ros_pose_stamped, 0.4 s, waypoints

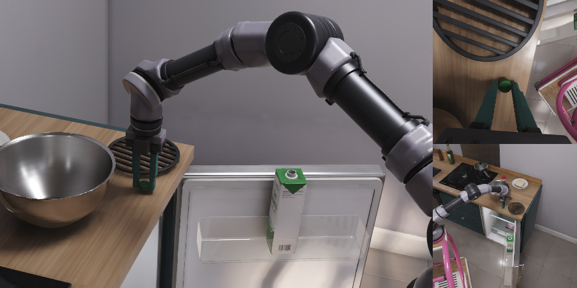R 441 -800 913, 0 0 -100, -74 68 0, 26. Camera 1046 420 1821, -47 -73 -50, -86 50 8
pose: {position: {x: 0.4414, y: -0.8002, z: 0.9132}, orientation: {x: -0.402, y: 0.916, z: -0.001, w: 0.002}}
gripper: {position: 0.0259}

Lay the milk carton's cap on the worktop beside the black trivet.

pose: {position: {x: 0.4417, y: -0.7995, z: 0.9028}, orientation: {x: -0.402, y: 0.916, z: -0.001, w: 0.002}}
gripper: {position: 0.0002}
